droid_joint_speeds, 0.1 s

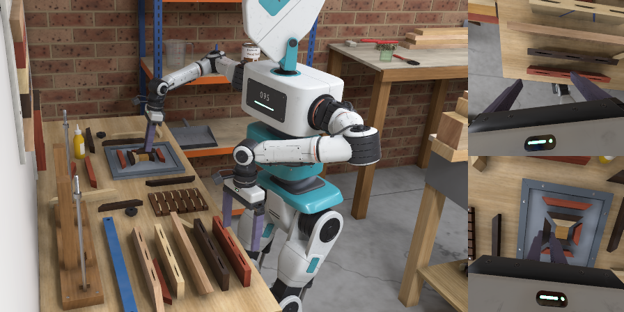R joints 101 107 -114 116 -104 70 27, 314 -520 88, 17 -4 -98, -26 -96 0, 18. L joints 108 56 -117 117 -87 75 -121, 400 250 138, 0 0 -100, 0 -100 0, 128. Torso joints 361. Base. Camera 1167 1235 957, -54 -73 -42, -82 57 6

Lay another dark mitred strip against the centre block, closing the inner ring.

[-0.14, -0.06, -0.21, -0.08, -0.11, -0.33, 0.05, 1.00, 0.00, -0.01, 0.00, 0.00, 0.00, 0.00, 0.00, 0.00, 0.000, 0.000, 0.000, 0.00]
